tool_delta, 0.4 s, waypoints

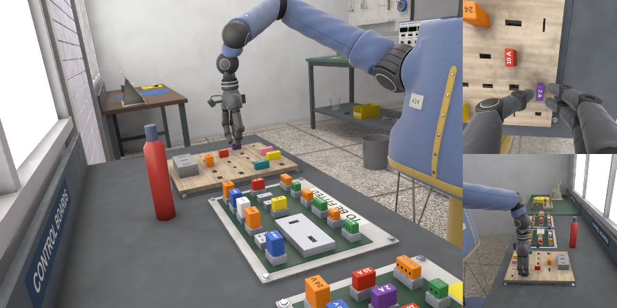R -21 332 1239, 0 100 0, -31 0 95, 21, tips 0 -22 176, 15 21 178, -15 21 178. Base. Camera 1330, -3 30 95, 99 11 0

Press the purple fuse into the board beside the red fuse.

R500500506500500499501t500500500i500499500m500500500 B500500500
